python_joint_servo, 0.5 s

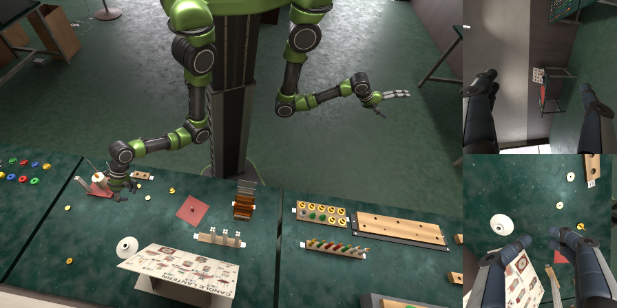R joints 73 -1 114 17 -77 155, 232 -617 216, 0 0 -100, -68 73 0, 25, tips 0 -22 145, 12 20 147, -12 20 146. L joints 59 -5 132 -1 -85 0, 339 663 411, 49 86 -14, -8 -12 -99, 126, tips 0 75 145, 12 -74 147, -12 -74 147. Torso joints 732. Base. Camera 818 -401 1176, -53 24 -81, 38 92 3
right.servo_j([1.283, -0.018, 1.998, 0.299, -1.346, 2.714])
right.gripper.move(0.025)
right.move_thumb(0.000, -0.022, 0.145)
right.move_index(0.012, 0.020, 0.147)
right.move_middle(-0.012, 0.020, 0.146)
left.servo_j([1.037, -0.086, 2.304, -0.012, -1.488, 0.008])
left.gripper.move(0.126)
left.move_thumb(0.000, 0.075, 0.145)
left.move_index(0.012, -0.074, 0.147)
left.move_middle(-0.012, -0.074, 0.147)
torso.move(0.732)
base.move(0.000, 0.000, 0.000)

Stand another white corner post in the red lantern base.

right.servo_j([0.869, -0.141, 2.102, 0.349, -1.344, 2.645])
right.gripper.move(0.024)
left.servo_j([1.037, -0.086, 2.304, -0.011, -1.488, 0.007])
